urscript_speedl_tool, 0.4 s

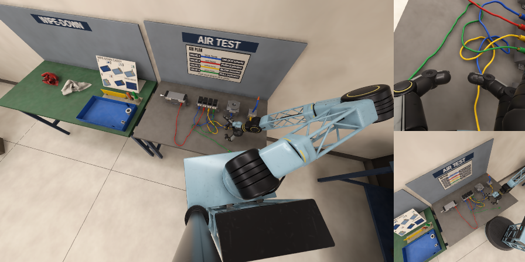R 237 1006 497, -56 80 21, 7 -20 98, 31, tips 0 -28 158, 30 125 157, 0 26 160, -30 125 157. Camera 1094, 0 89 45, 100 0 0

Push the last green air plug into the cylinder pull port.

speedl(in_tool([-0.018, -0.076, -0.028, 0.14, -0.56, 0.44]), a=5)
rq_move(203)
set_thumb([0.000, 0.000, 0.000])
set_index([0.000, 0.000, 0.000])
set_middle([0.000, 0.000, 0.000])
set_ring([0.000, 0.000, 0.000])
